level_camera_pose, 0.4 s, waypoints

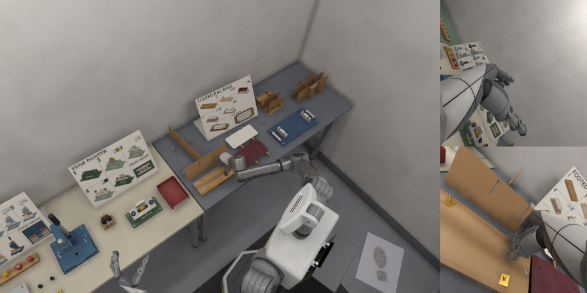R 93 1706 969, 2 100 9, -62 -6 78, 0, tips 19 45 121, 20 56 122, 7 48 73, -11 45 65. L -284 1247 306, 5 -17 98, 100 -2 -6, 104, tips 9 10 133, 25 -112 135, 7 -113 135, -11 -113 131. Base. Camera 1735, 4 84 54, 100 -4 0
R523927492502600509438494578000t500500500i500500500m500500500r500500500 L429812326505483598600498494104t500500500i500500500m500500500r500500500 B500500500

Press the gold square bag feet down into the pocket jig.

R524926493501600508438494578000t500503500i500498500
